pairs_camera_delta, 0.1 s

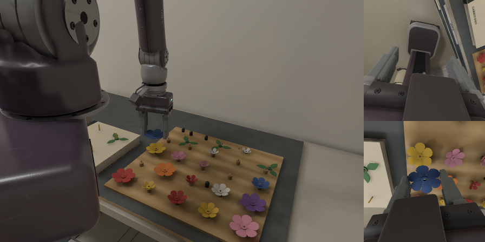R -80 33 735, -3 90 44, 97 14 -21, 57. L -480 -60 516, -4 90 44, 92 -14 36, 94. Base. Camera 469, 4 -90 -44

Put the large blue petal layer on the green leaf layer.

R: position x=-51 y=-11 z=+20 rotation rx=-0.4 ry=-2.8 rz=-1.0 grip=-1 | L: position x=+0 y=+0 z=+0 rotation rx=+0.1 ry=+0.0 rz=-0.1 | base forward=+0 left=+0 turn_left=+0.0
